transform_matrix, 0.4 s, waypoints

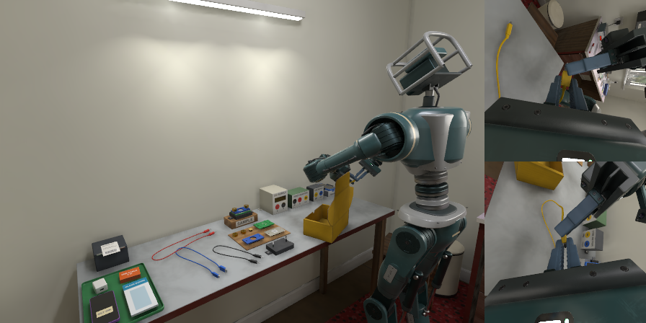R 397 -99 172, 35 64 -68, 69 32 65, 8. L 391 -68 168, -40 -72 -57, -60 -26 75, 17. Base. Camera -511 1169 629, 84 -49 -23, -52 -86 -4
right matrix: -0.634 0.690 0.350 0.397 0.699 0.316 0.642 -0.099 0.332 0.651 -0.683 0.172; gripper: 0.008
left matrix: 0.690 -0.604 -0.398 0.391 -0.643 -0.260 -0.720 -0.068 0.332 0.753 -0.568 0.168; gripper: 0.017
base: 0.000 0.000 0.000

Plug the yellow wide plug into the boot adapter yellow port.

right gripper: 0.021
left matrix: 0.690 -0.604 -0.398 0.391 -0.643 -0.259 -0.721 -0.068 0.332 0.753 -0.567 0.169; gripper: 0.000
